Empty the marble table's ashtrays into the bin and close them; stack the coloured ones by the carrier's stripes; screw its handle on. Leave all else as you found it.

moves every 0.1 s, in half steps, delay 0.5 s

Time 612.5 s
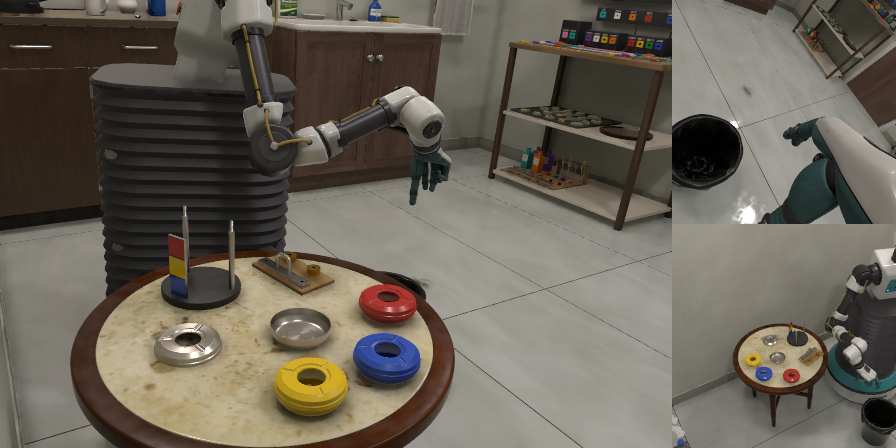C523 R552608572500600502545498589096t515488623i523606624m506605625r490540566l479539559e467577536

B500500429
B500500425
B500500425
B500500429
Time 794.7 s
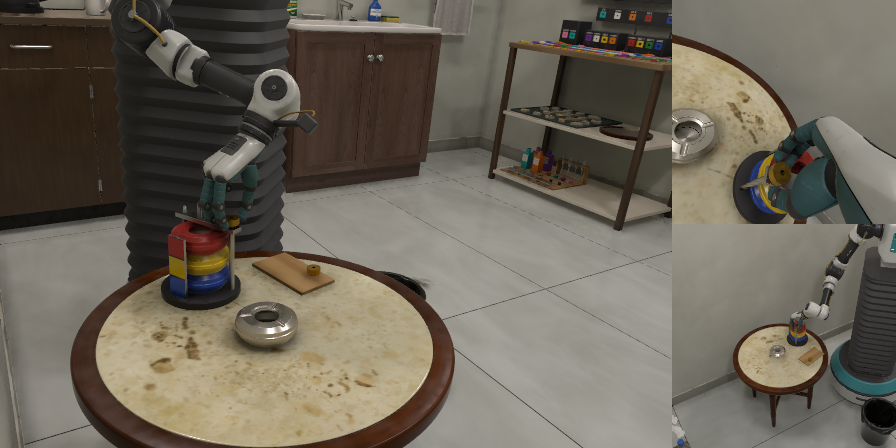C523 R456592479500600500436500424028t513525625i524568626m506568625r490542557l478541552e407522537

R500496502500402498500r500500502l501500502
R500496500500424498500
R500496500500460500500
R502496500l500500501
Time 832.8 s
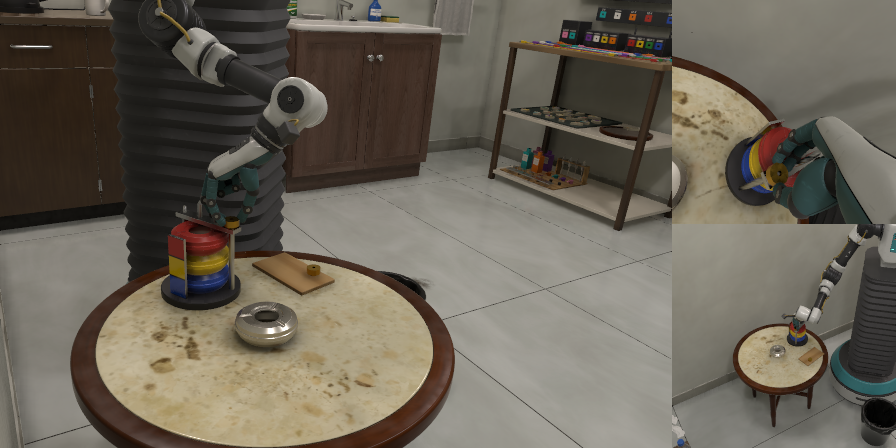C523 R456592479500600500401500488017t509531623i524563625m507563625r490542557l478541552e422520531

R502496498498462498500t500496500i500503500m500504500
R500496500500438500500t501497500
R498496502500430500500i500501500
R500498504500444500500t502499500m500501500r500499502l500499501
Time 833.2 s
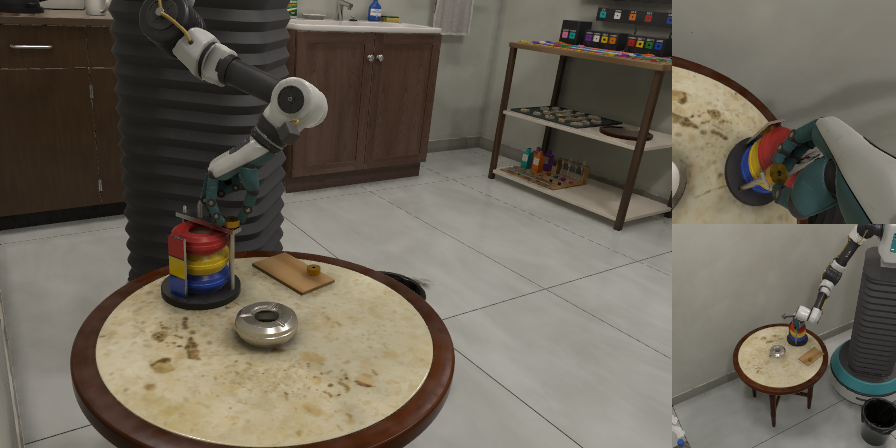C523 R455592479499600500401499488017t510531623i524563625m507563625r490542556l478542551e422520531

R500498502500470500500t503499501i500501500r500499504l501498505
Rt504499501i499502500l500499503
Rl500499502
Rt503500501r500499505l501498503
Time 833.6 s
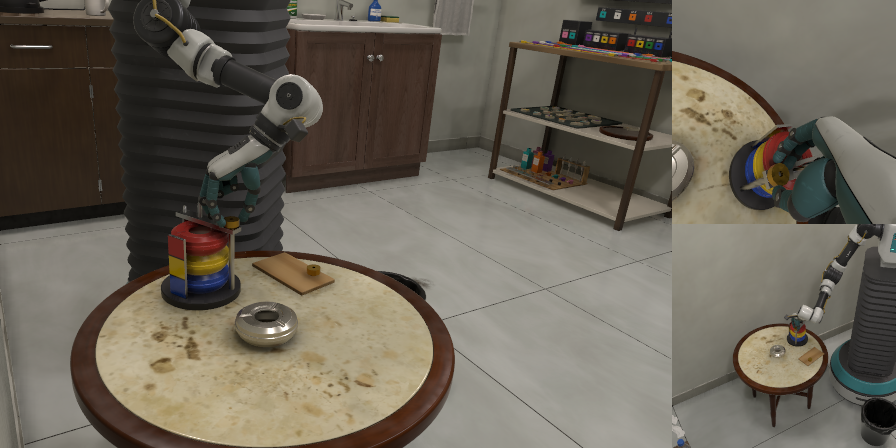C523 R456592478500600500406500467024t509527623i525566625m507567625r490542556l478542551e417521533

Rt502505500i500497500m500495500r500499506l501499505
Ri500497501l501499505
Rt501506500m500495500
Rt501500500i500496501m500500499
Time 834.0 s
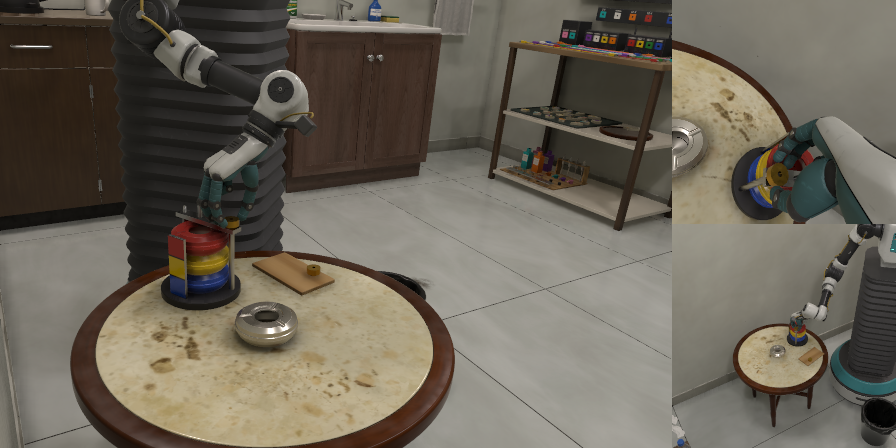C523 R456592479500600500417500444026t512526624i524567625m507568625r490541559l478540554e411522536

Rt501503499i500498499m500498499
Rt501509498i499496499m499495498r500500499l500501499
Rt501515496i499495498m499492498r500500497l501500497
Rt501512497i499496499m499494498
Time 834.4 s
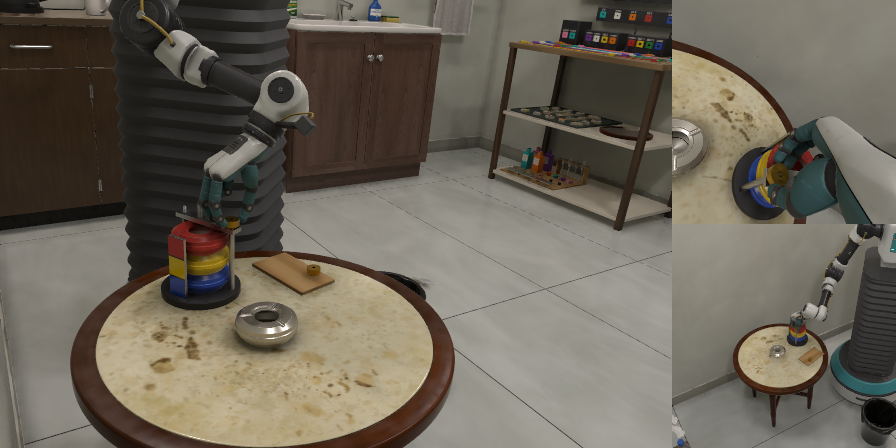C523 R456592479500600500417500444022t514528624i524566625m507565626r490540565l479539559e411522536

R500496502500504500500i499495498m500494498r500500497l501500497
R500496502500526500500r500500497l501500497
R500496502500550500500
R500496502500564500500r500500497l500500498
R500496500500562500500t503511497r500500497l500500498
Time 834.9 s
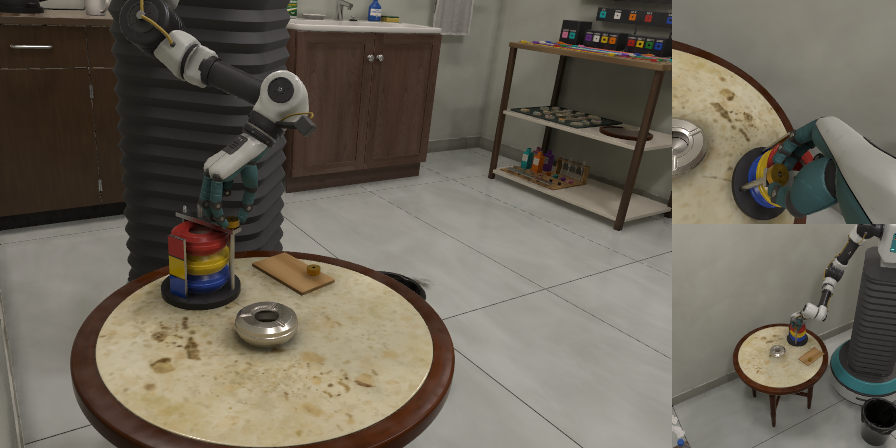C523 R456592479500600500417500444020t515529624i524564625m506564625r490540565l479539559e411522536

R500496500500540500500t505512497m500494498l500500498
Rt507513496i499495499m500493497r500501498l500501498
Rt509515496i499494499m499491497r500501498
Rt509516496
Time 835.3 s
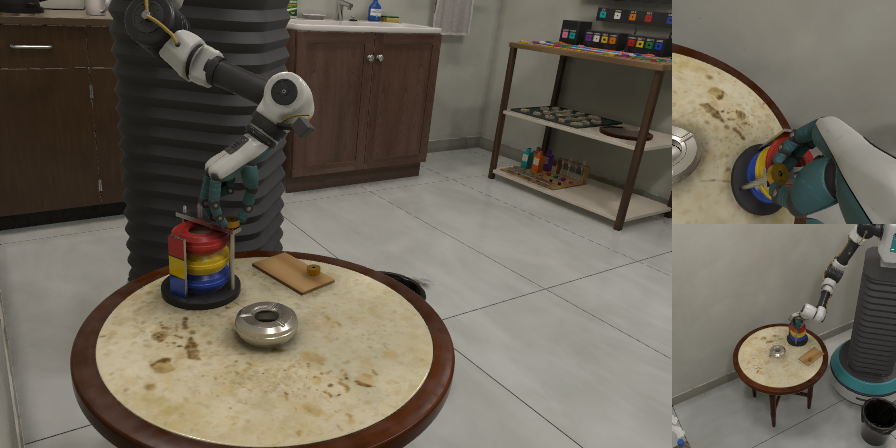C523 R456592479500600500409500459019t513530624i523564625m506563625r490540561l480539555e416521534

Rr499501499l500501499
Rt505508498i500497499m500496498
Rt500500499i500500499m501500500r500500501l500500501
Rt500498500i500502500m501502500l500499501
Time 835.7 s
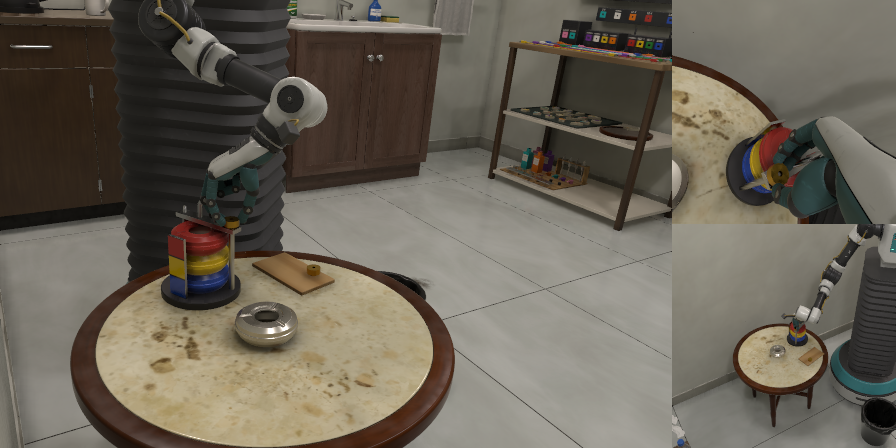C523 R456592479500600500401500488018t510530624i523563625m507564625r490540558l479539553e421520531

Rt500496500i499505500m500504500
Rt502491500i500510500m500510499r500500502l500500501
Rt505491500i500508500r500500503l500500503
Rt504494501m500506500r500499503l501499503
Rt503498500m500501500l500500502
Rt502500500r500500502l501498503
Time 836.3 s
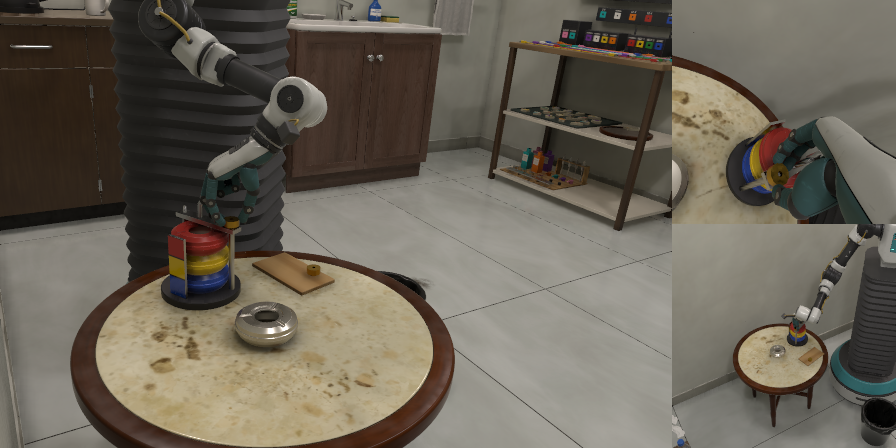C523 R456592479500600500401500487021t509529624i524564625m507565626r490541558l478540552e421520531

Rr500500502
R500496502l501499503
R500494502r500500502
R500480502r500500502
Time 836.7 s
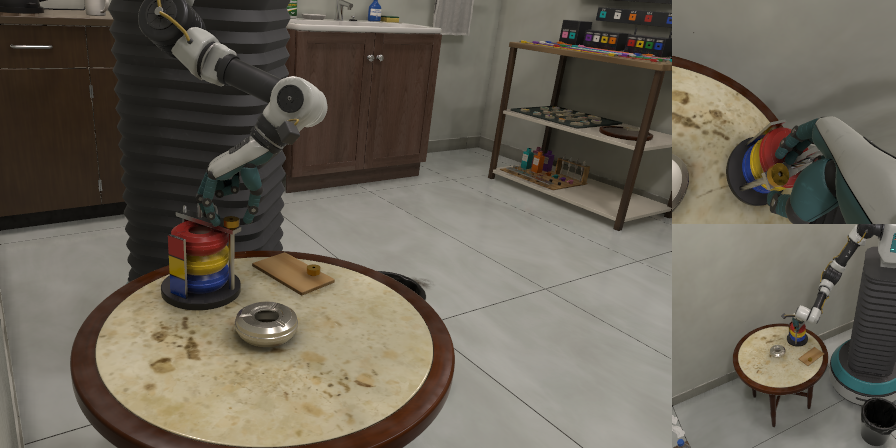C523 R456592479500600500401500488038t513520624i524573625m507574625r490541560l478540555e421520531

R500458502l500501501
R512448500498488500500r500500502
R536458496500468500500
R554476496500452502500
R564492496500444502500
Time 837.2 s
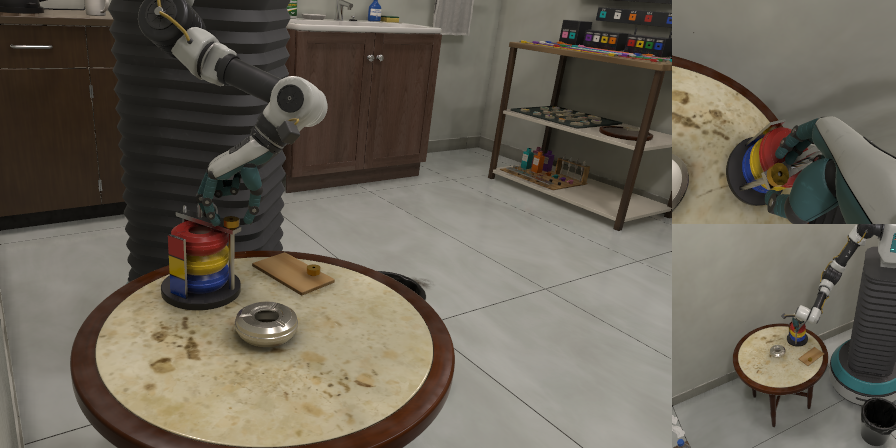C523 R456592479500600500401500488038t515520624i524573625m507574625r491540563l479538558e421520531

R562506502500442500500
R556520512500440500500
R548534524498438500500
R542546536498440500500
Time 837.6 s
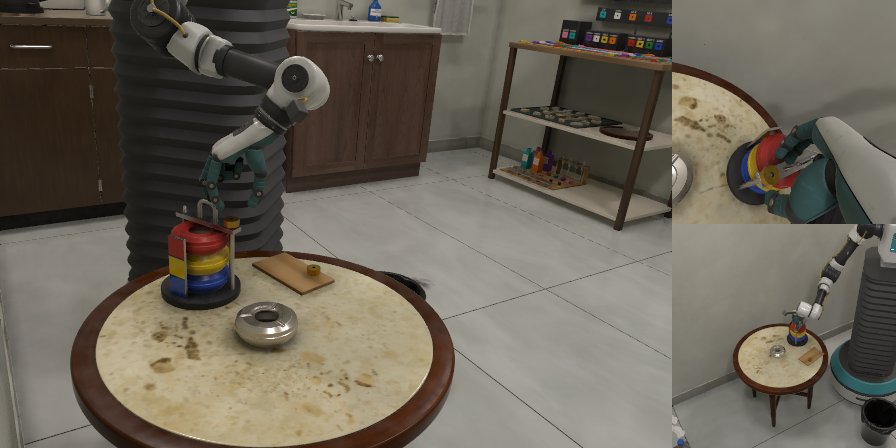C523 R459584478500600500403500478038t515520624i524573625m507574625r491540566l479539559e419519530

R536554542500440498500
R536556544500440498500
R536558544500440498500
R536560546500440498500
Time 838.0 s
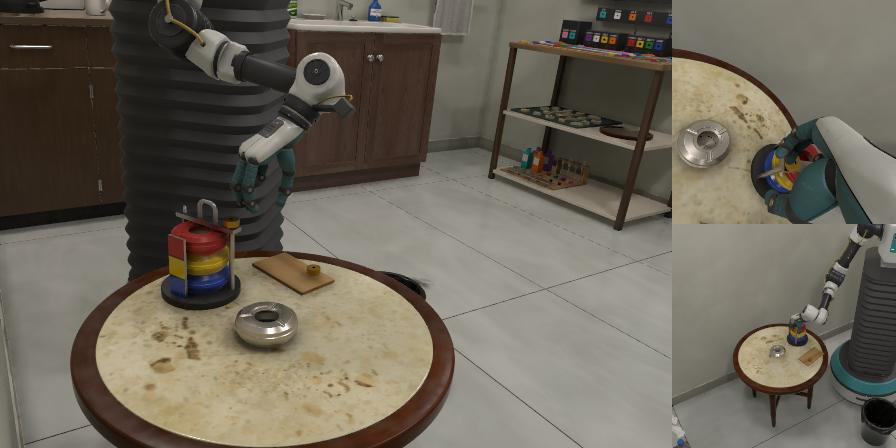C523 R470584478500600500417500445038t515520624i524573625m507574625r491540566l479539559e425523537

R534558546500440498500
R534560546500438498500
R532554542500444498500
R526546536500454498500
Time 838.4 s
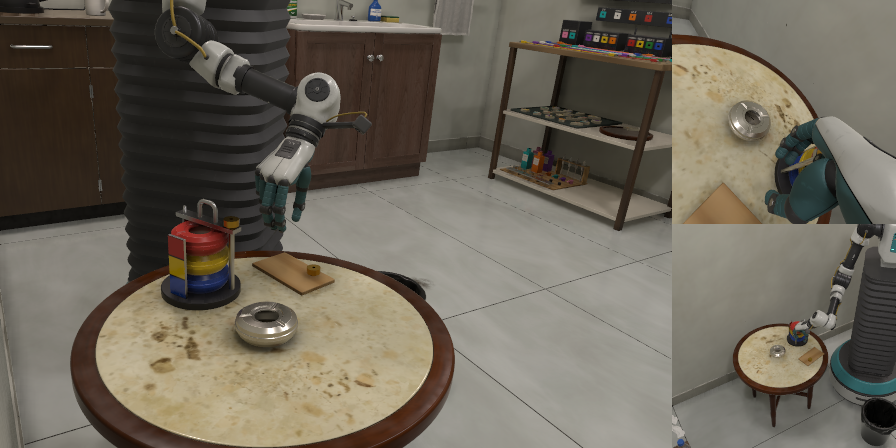C523 R479594484499600500448500415038t515520624i524573625m507574625r491540566l479539559e424526547

R518528524500470498500
R508512512500486500500
R502500504500496500500
hold
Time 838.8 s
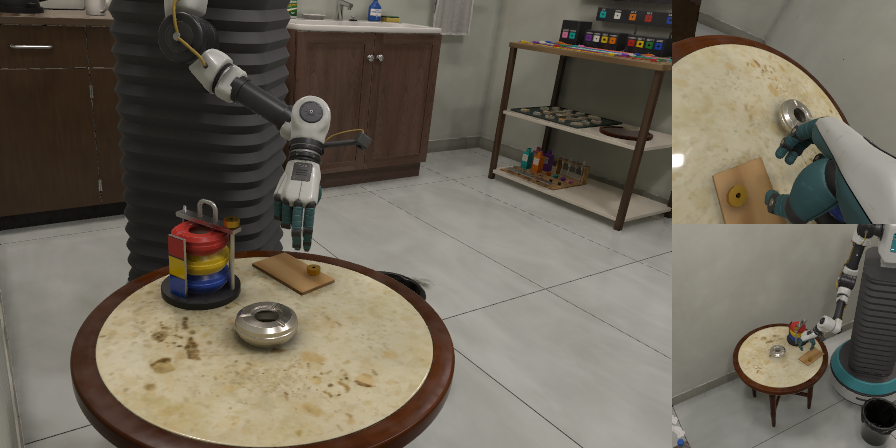C523 R487608494499600500494500400038t515520624i524573625m507574625r491540566l479539559e423528555

hold
R498510500
R498524500
R498530500
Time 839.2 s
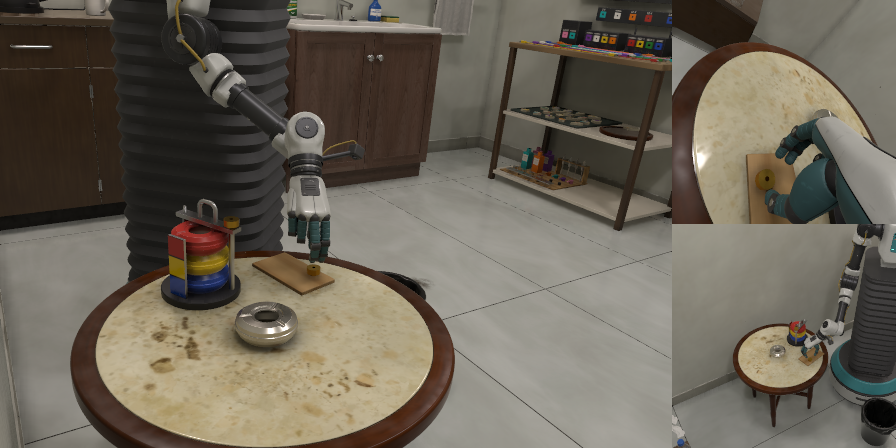C523 R491615499500600500517500402038t515520624i524573625m507574625r491540566l479539559e424529557

R500526500
R500522500
R500518502
R500510502
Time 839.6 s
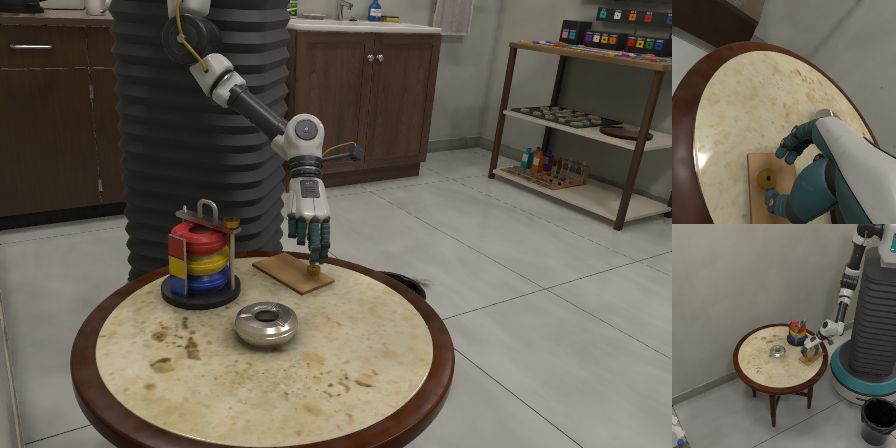C523 R491617499499600500518500402038t515520624i524573625m507574625r491540566l479539559e425529557

hold
hold
hold
Rt500511500i500489500m500489500
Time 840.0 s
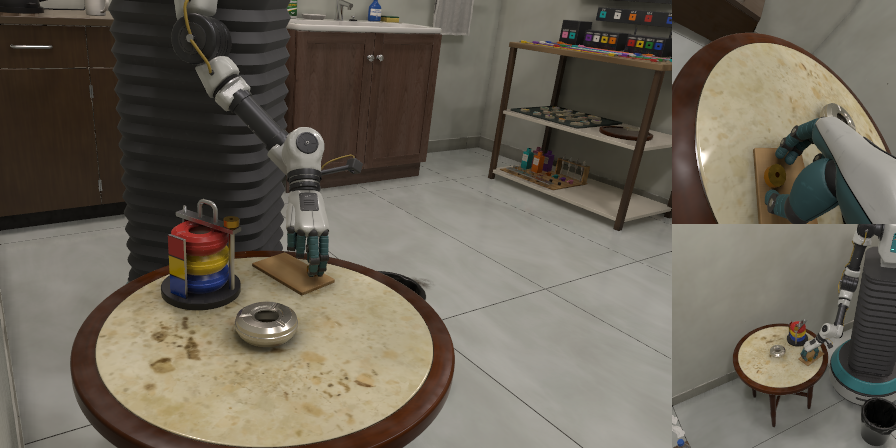C523 R491623499500600500518500402038t515520624i524573625m507574625r491540566l479539559e429528556

hold
Rt500511500i500489500m499489500
Rt500501500i499500500m499499500
Rt501506498i499498499m499499499r499500498l500500499
Rt502512496i499496498m500497498r500500497l500500497
R498486500t502513496i499494498m500495497l501500497
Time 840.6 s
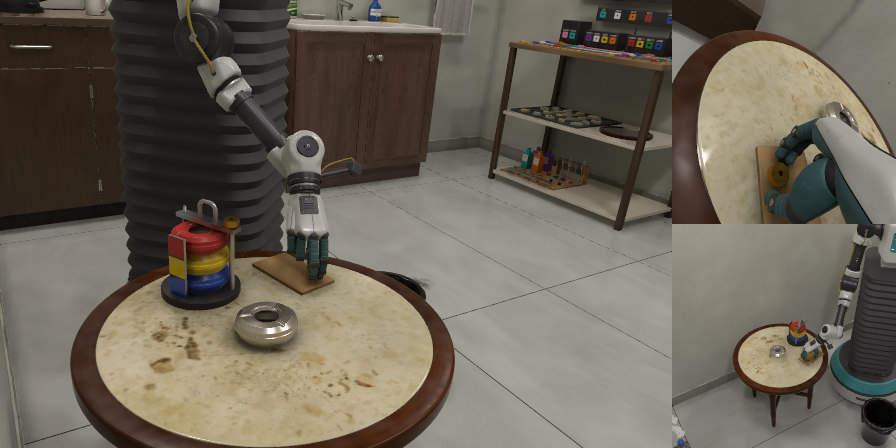C523 R491624499500600500518500402035t515522624i524571625m507572625r491540566l479539559e431528556

R496462500t501513497i499491498m500493498r500500497
R480440498m500493498r500500497l501501498
R460428498500496500500l500500498
R442420496500494500500r500500497l500500498
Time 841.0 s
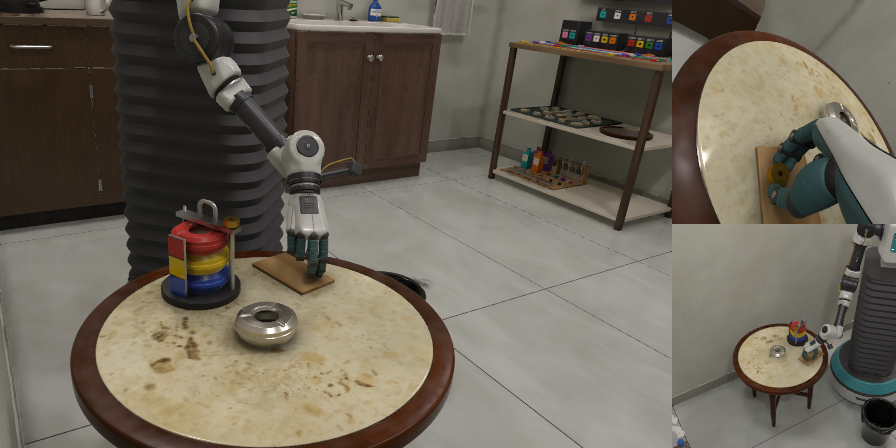C523 R491624499500600500518500402021t515528624i523565625m506564625r490540566l479539559e431528556

R434414494500494500500m500495498l500500498
R432408492500494500500t502514496r500501497l500501498
R432408492500492500500
R426410492500492500500
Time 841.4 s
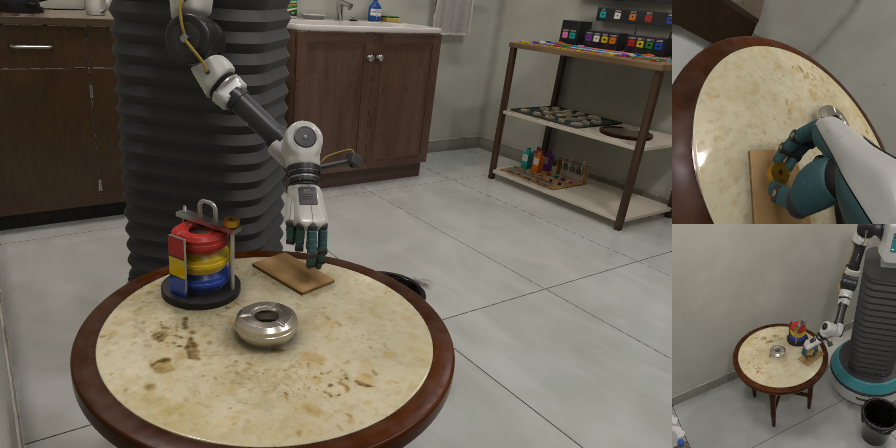C523 R491619499500600500518500402018t515530624i523565625m506563625r490540562l479539556e424529557

R418422492500492500500r499501498l500501498
R408434490500490500500
R400454490500490500500
R394472488500488500500r500502499
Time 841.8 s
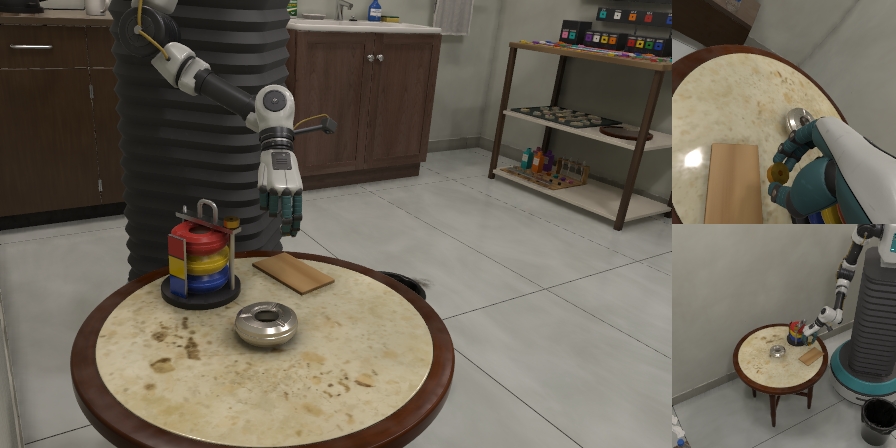C523 R478603498500600500521500402018t515530624i523564625m506562625r491540559l479540554e402526554

R394488488500488500500
R404498490500490500500
R432510494500494500500
R462518496
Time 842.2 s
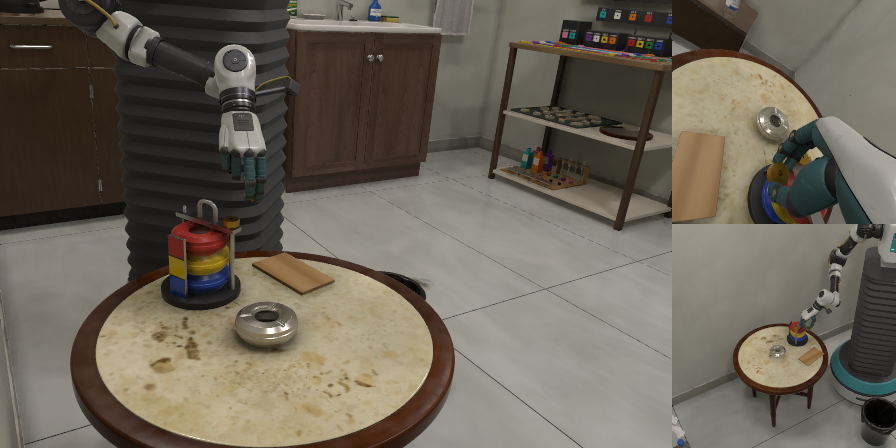C523 R459584496500600500528500404018t515530624i523564625m506562625r490541557l478541551e378513542

R486512500500498502500
hold
hold
hold
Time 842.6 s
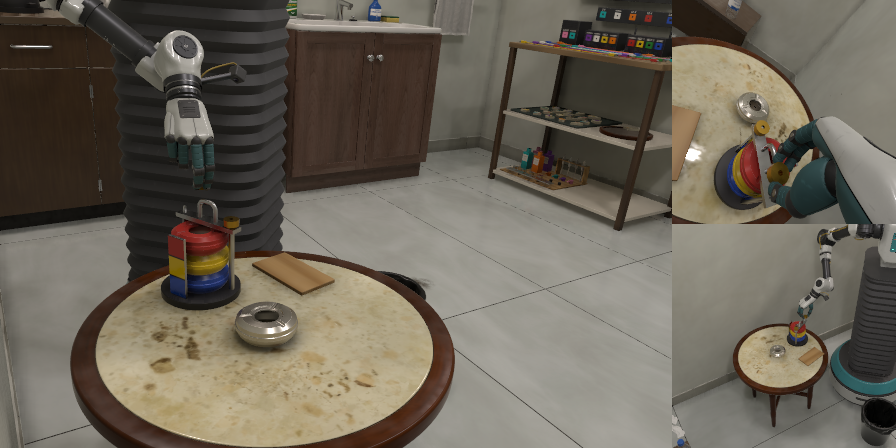C523 R437581493500600500536500407018t515530624i523564625m506562625r490543556l478541551e363487526

hold
hold
R504496500
hold
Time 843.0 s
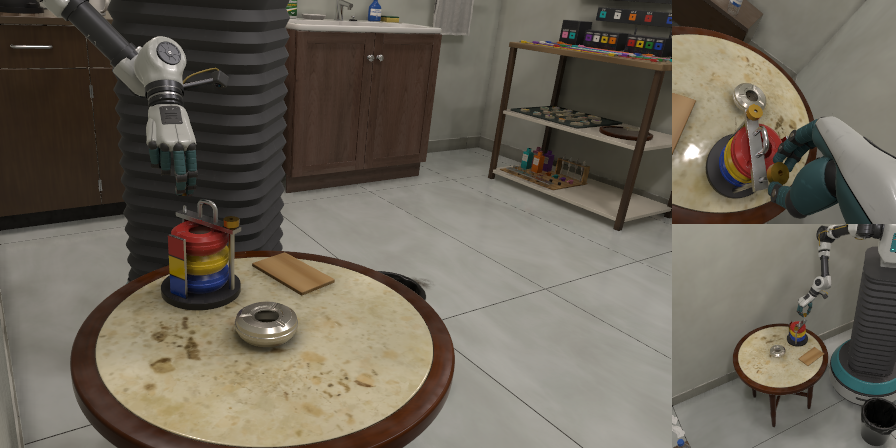C523 R432584493500600500538500407018t515530624i523564625m506562625r490543556l478541551e361485526

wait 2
R502512504
R502524504500502500500
R502524504
R502518502
R502514500
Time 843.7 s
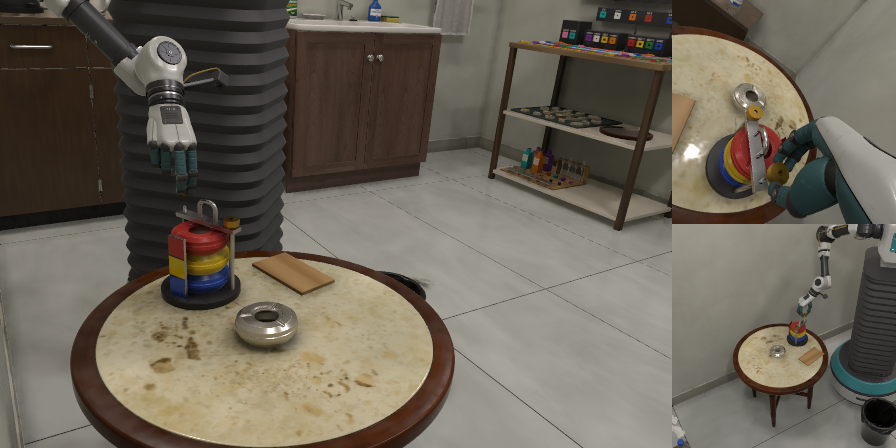C523 R432584492500600500538500407018t515530624i523564625m506562625r490543556l478541551e361485526

R502508500
R502502502
hold
hold
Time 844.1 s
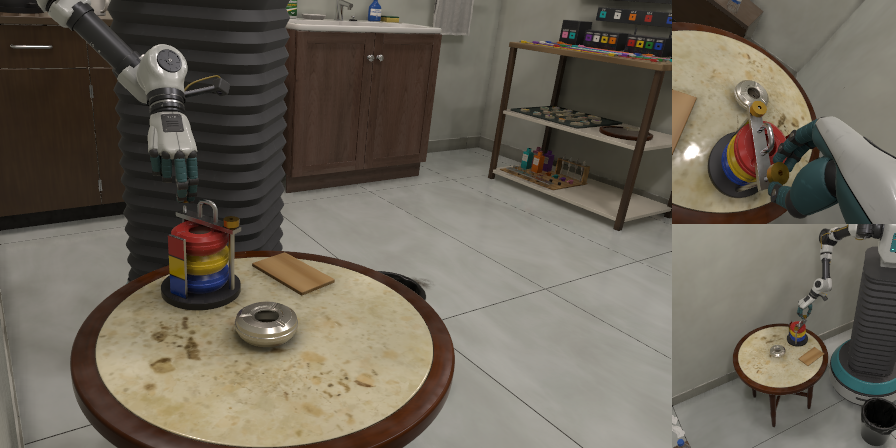C523 R432588493500600500537500407018t515530624i523564625m506562625r490543556l478541551e361490531

hold
R502504500
R502508500500506500500
R502506500500542500500
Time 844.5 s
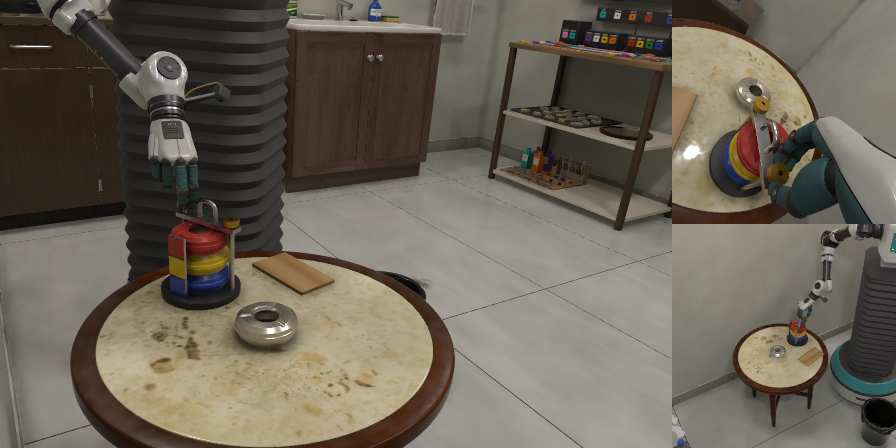C523 R433590493500600500537500407018t515530624i523564625m506562625r490543556l478541551e362493533

R502500500500582500500
R502498502500602500500
R502500502500606500500
R502500502500608502500
R502498502500608502500
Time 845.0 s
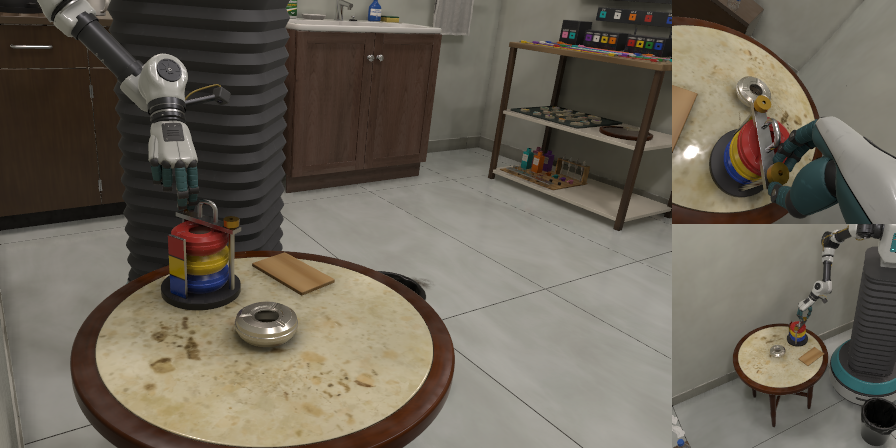C523 R433591493500600500537500407018t515530624i523564625m506562625r490543556l478541551e362495534

R502498502500606502500
R502500502500608502500
R502500500502608502500
R502498500502602500500
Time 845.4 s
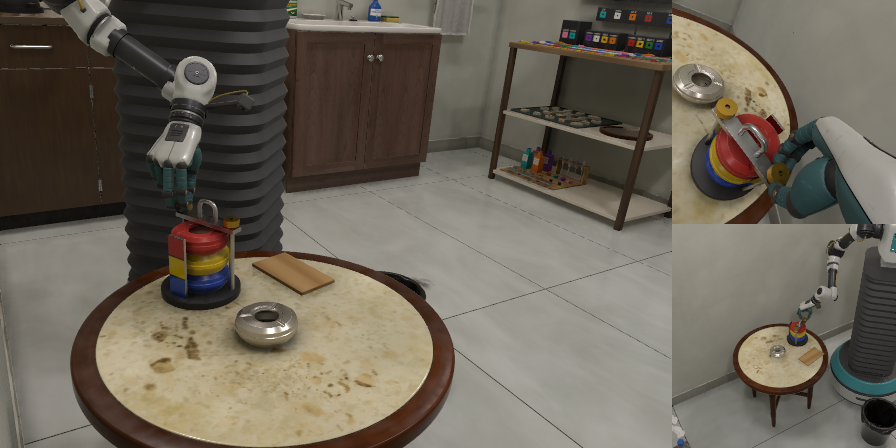C523 R433592493501600500482500402018t514529624i523563625m506562625r490543556l478541551e371508542

R502498502500566502500
R502498502500528502500
hold
hold
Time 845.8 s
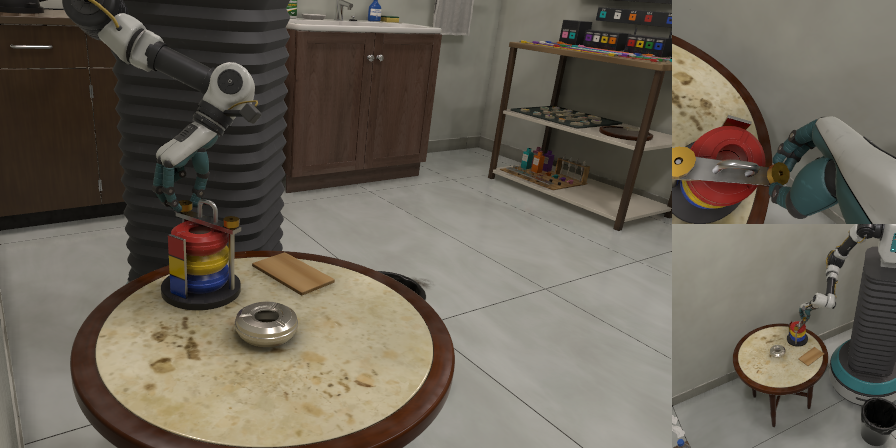C523 R433592493501600499414500449018t514529624i523563625m506562625r490543556l478541551e386516539

R500498500500504500500t503511497i499494498m499497499
R500498500500500500500t501504499i500498499m500499499
R502500500500464500500t500499500i500501500m500501500
R502500502500420500500t500497500i500503500m501503500
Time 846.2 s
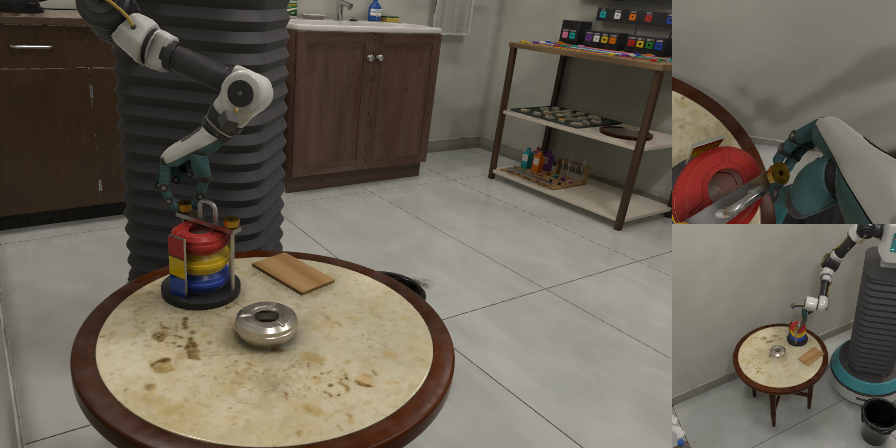C523 R433592493500600499400500494018t514530624i524563625m506563625r490543556l478541551e394515532

R500498502500396500500t500497500i500503500m500503500
R500496502500392500500
R502496500498392500500m500501500
R502496500498392500500i500501500m500501500r500498502l500499501
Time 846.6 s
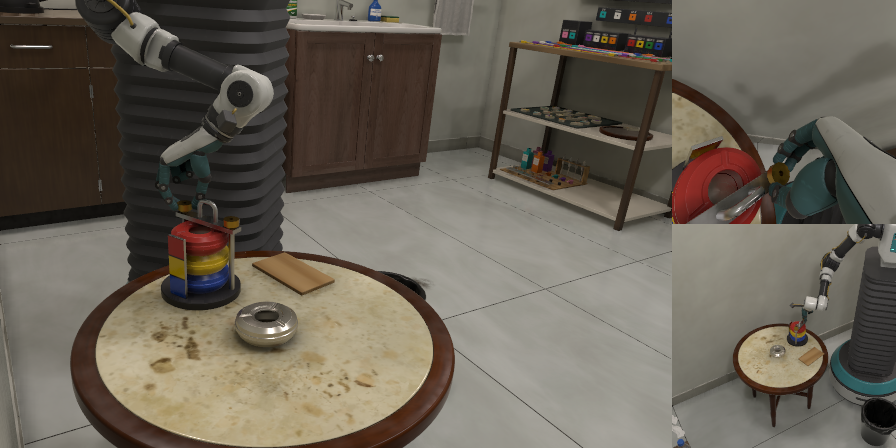C523 R433592493500600500400500496019t514529624i524564625m506563625r490543556l478541551e394515531

R500498502500390500500t501500500r500498504l500499503
R500496502500390500500m500501500r500497505l501498507
R502496502500390498500t501499500r500499506
R502496502500400498500
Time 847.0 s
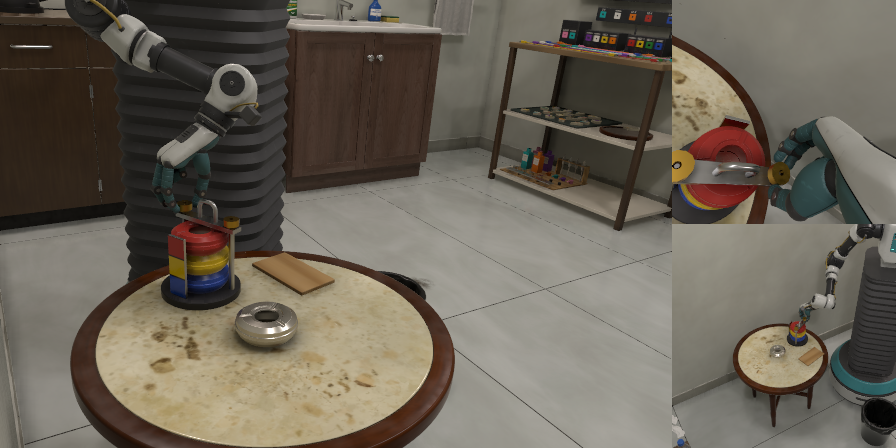C523 R433592493500600500422500437025t514526624i524567625m506566625r490543556l478541551e384515540

R502498504500436498500r500501503l500500502
R502498502500474500500r500500502l500500502
Rr500500502
hold
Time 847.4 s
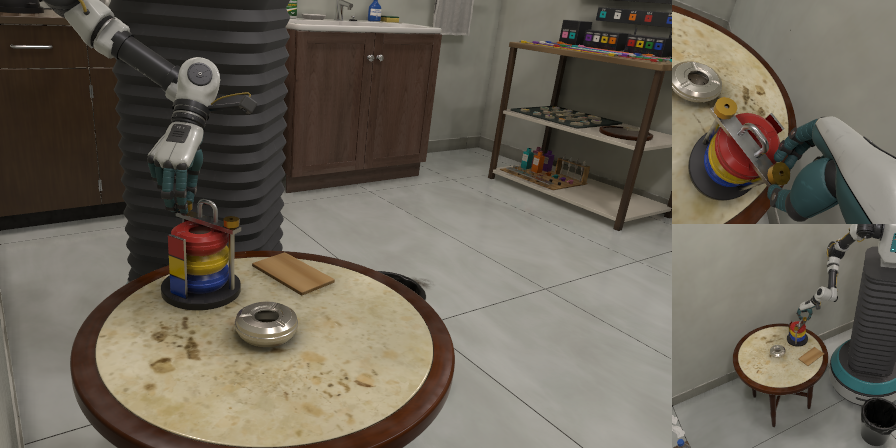C523 R433592493499600500489500401026t514526624i524568625m506567625r490541559l478540554e369505541

Rr500500501
Rt500504500i500495500m500496500r500500501
hold
R502496502500502500500i500495500m500496501
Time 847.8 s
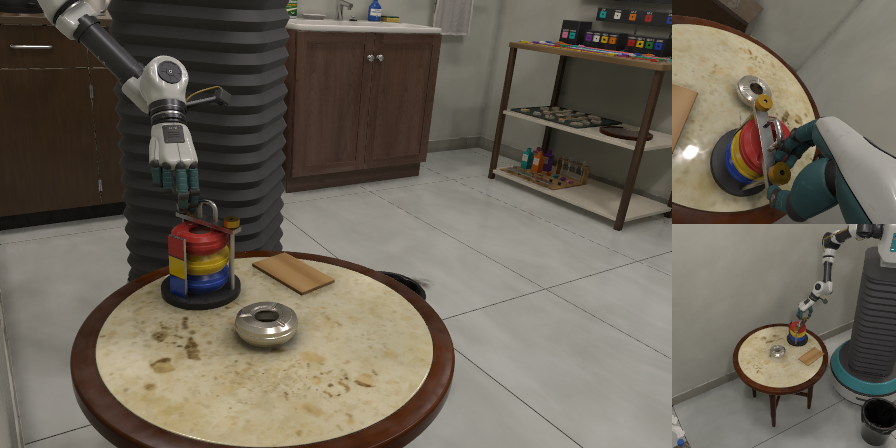C523 R433592493500600500537500407027t515525624i524568625m506567625r490541564l479539559e363495535

R502496502500504500500t500500501i499500500m500501501
R502498502500526500500t501504499i499497499m500498499
R502498500500564500500t501510497i499494498m500495497r500500497l500500498
R502498502500594500500t502515496i499492498m500493497l501500497
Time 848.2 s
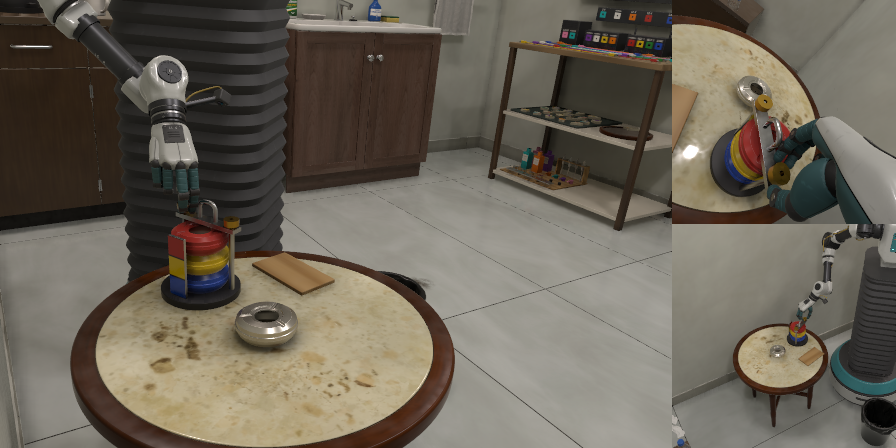C523 R433592493500600500537500407024t515527624i524566625m506566625r490540566l479539560e363495535

R502498502500604500500t502514496
R502498502500606500500t503515496i499492498r500500497l501501497
R502498500500606500500t503514496m499494498
R502496500500606502500r500500497l500500498
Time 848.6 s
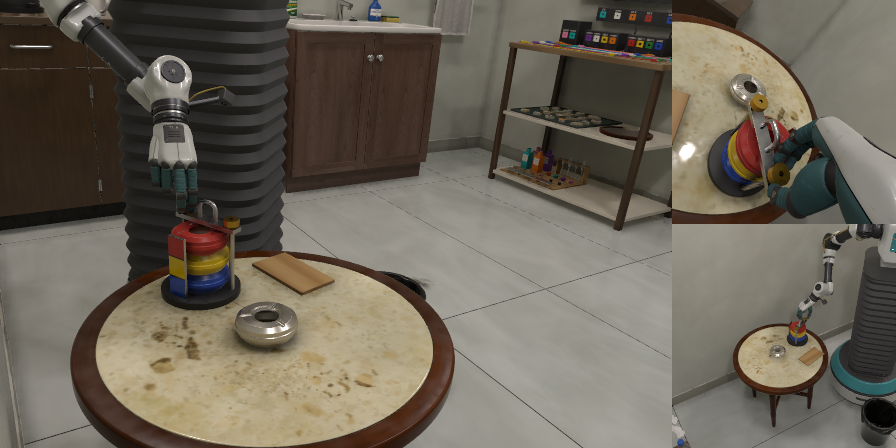C523 R433592493500600500524500403021t515528624i523564625m506565625r490540566l479539560e363497536

R502496500500606502500r500500497l500500498
R502496500500606502500
R502496500502606502500t504514496r500501497l500501498
R502496500502584502500
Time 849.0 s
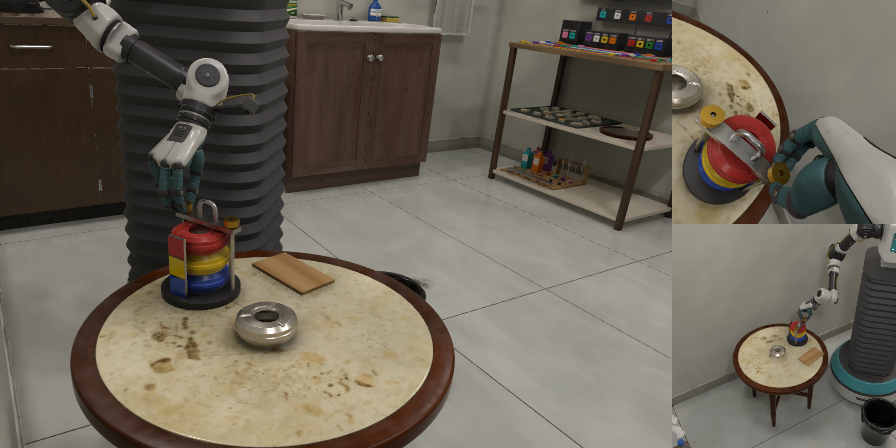C523 R433592493501600500461500408018t514530624i524563625m507563624r490540562l479539556e374510543

R502496500500544500500
R500496502500514500500r499501499l500501498
Rt503512497m500496499r499501499
Rt503509498i499494498m501498499
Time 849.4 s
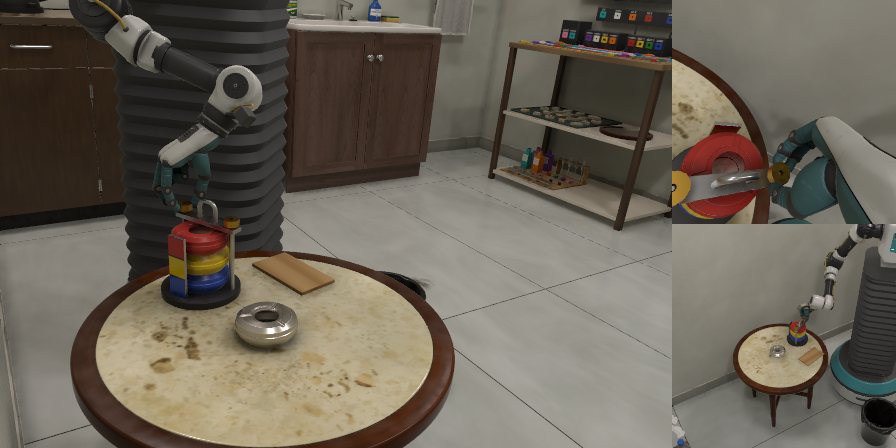C523 R433592493501600499409500459018t514530624i524563625m506563624r490540559l479540554e388516538

Rt502509498r500501499
hold
hold
R500496500
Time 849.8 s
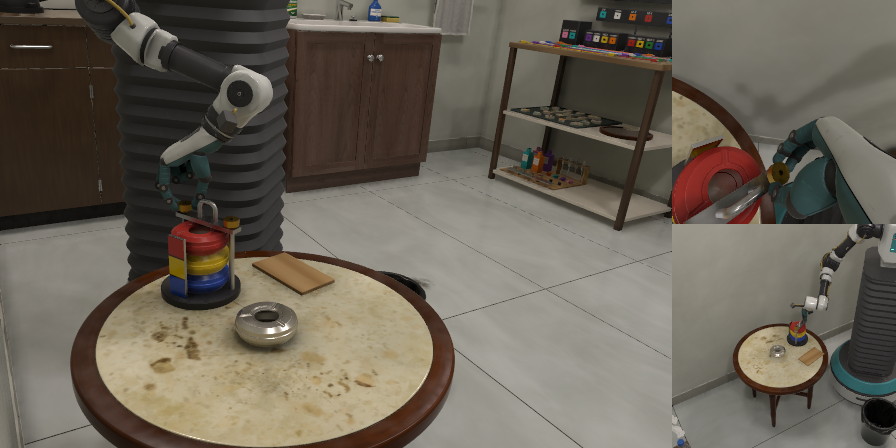C523 R433592493500600500400500496018t514530624i524563625m506562624r490541557l479541552e393515532

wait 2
R500496500500504500500t501505499i499497499m500499500
R500496500500500500500t501500500i500500501m500500501
R500496500498464500500t500498500i500502500m500502500
R500498502498420500500t500497500i500503500m500503500
R500498502500398500500
R500498502500392500500t500499500
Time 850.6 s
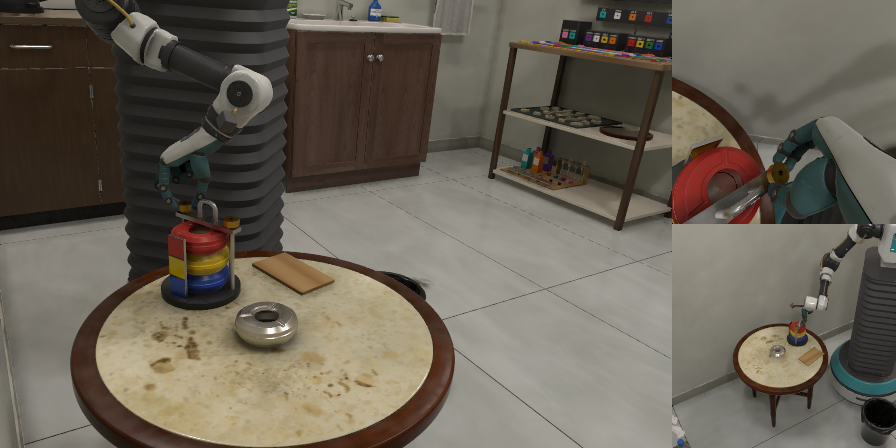C523 R433592493500600500400500496019t515529624i524563625m507563624r490543556l478541551e393515531

R502498502498390500500i500501500r500500501l500500501
R502498502498390500500
R502498502500390500500i500501500m500501500r500498503l501498502
R502496502500390500500r500497504l501497503
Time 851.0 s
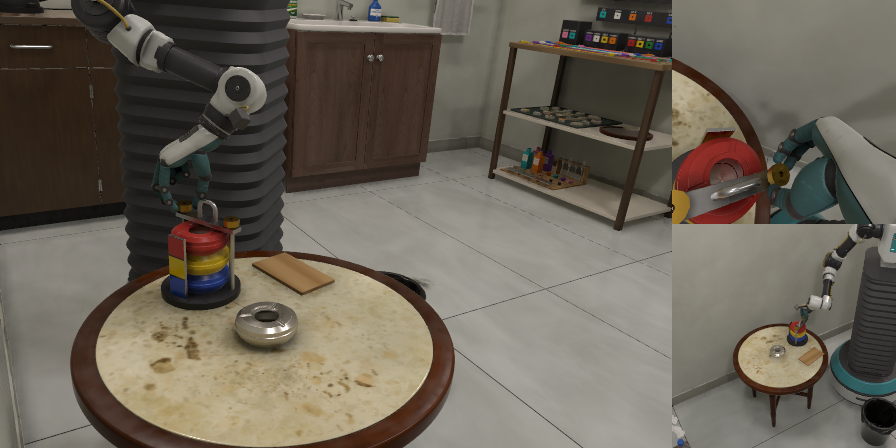C523 R433592493500600500404500471023t515527624i524565625m507565625r490543556l478541551e390516535

R502496502500390498500m500502500r500499506l501498505
R502498502500398498500r500500504l500500504
R500498504500434498500r500499503l500500503
R502498504502474500500r500500502
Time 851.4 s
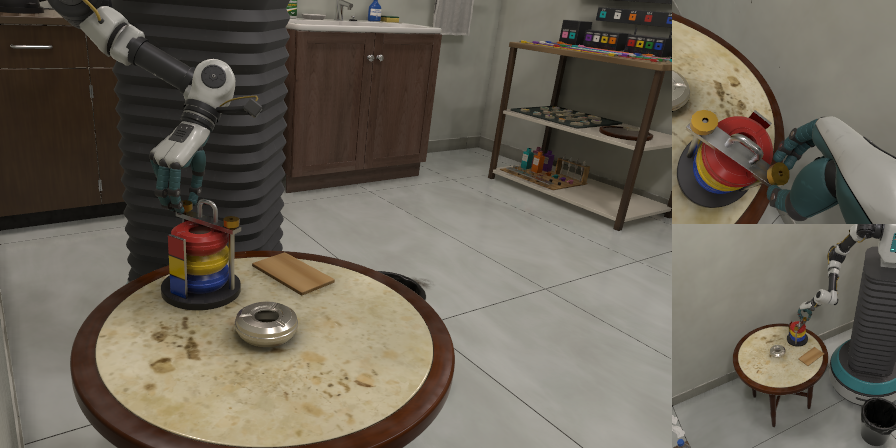C523 R432592493499600500460500408026t514526624i524567625m507566625r490542557l478541552e376512543

Rr500500502l500500502
Rr500500502
Rr500500502
Rl501500501
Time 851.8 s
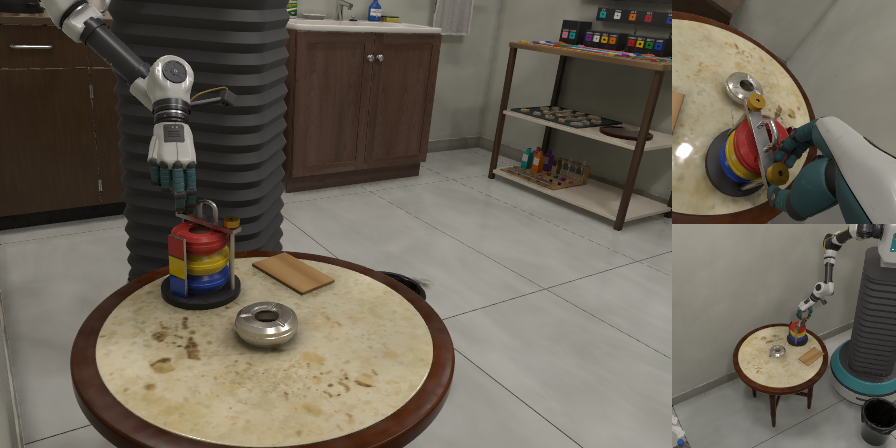C523 R432592493499600499532500405027t514526624i524568625m507568625r490541563l479539556e363497537

hold
R502498498
hold
hold
hold
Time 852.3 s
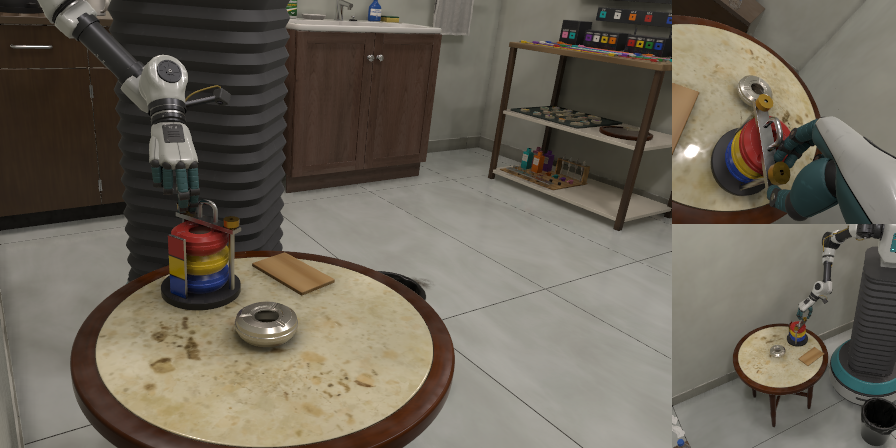C523 R433592493500600500537500407027t514526624i524568625m507568625r490540565l478539559e362495535

Rt501505500i500495500m500496500
R502498502498502500500
Ri500495500m500496500
R502496502500510500500t500499500i500499500m500496500
R502496500500544500500t500505499i499497499m500498499
R502498500500582500500t501511497i499494498m499496498r500500497l500500498
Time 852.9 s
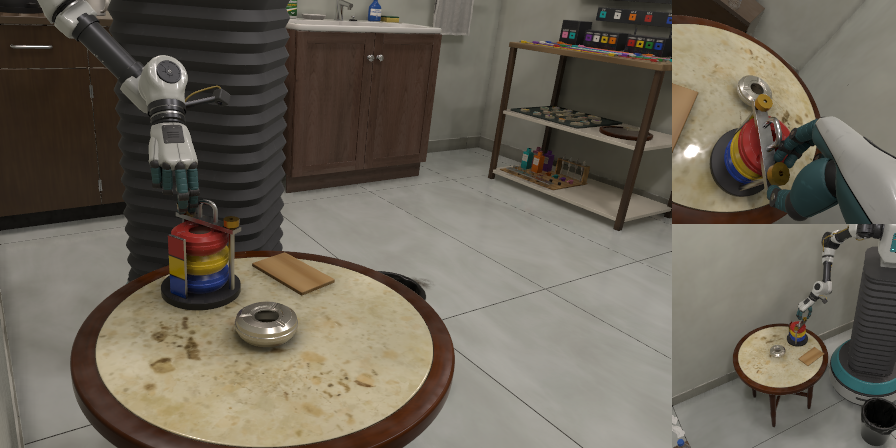C523 R433592493500600500537500407027t514526624i524568625m507568625r490540566l479539559e363495534

R502498502500602500500t502518495i499492498m499495498
R502498502500606500500t504517495i499493498m499495498r500500497l501500497
R502498500500606500500i499492498r500500497l501501497
R502498500500606502500r500500497
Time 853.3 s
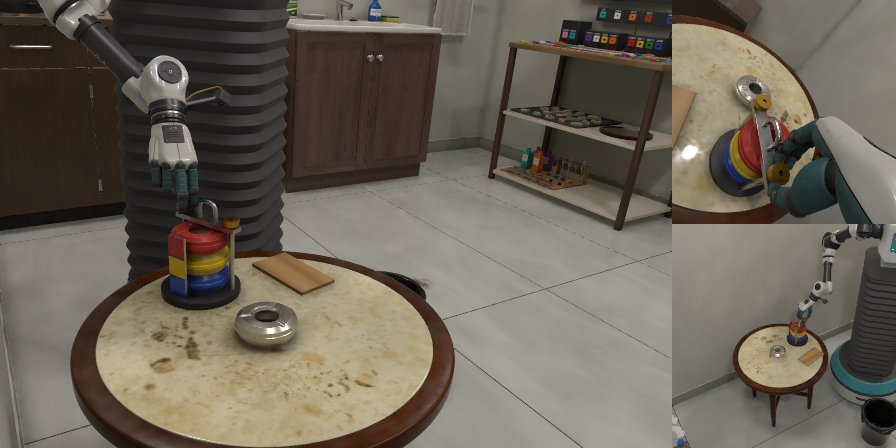C523 R433592493500600500534500406022t515528625i524564626m507565625r490540566l479539559e363496535

R502496500500606502500r500500497l500500498
R502496500500608502500t506515496r500500497l500500498
R502496500500606502500
R502496498500598502500r500501497l500501498
